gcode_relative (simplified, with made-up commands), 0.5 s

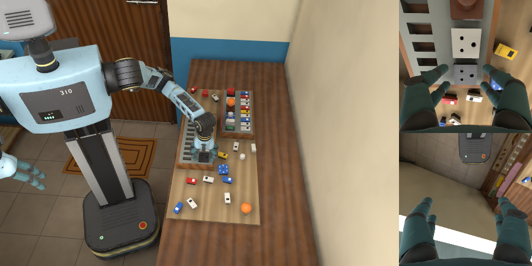R 380 -130 427, 0 0 -100, 0 100 0, 112, tips 19 -66 131, 19 66 131, -19 66 131, -19 -66 131. L 192 481 76, -1 0 -100, 37 93 -1, 59, tips 19 38 130, 19 -38 131, -19 -38 131, -19 37 131. Base. Camera 926 226 1132, -62 20 -76, 30 95 0

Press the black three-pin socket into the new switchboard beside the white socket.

T2 G91 G1 X0.4 Y-0.1 Z2.2 A0.0 B0.0 C0.0 S18.8
T2 M100 (thumb) 0.0 -21.4 -2.1
T2 M100 (index) 0.0 25.1 -3.0
T2 M100 (middle) 0.0 25.0 -3.8
T2 M100 (ring) 0.0 -25.6 -3.2
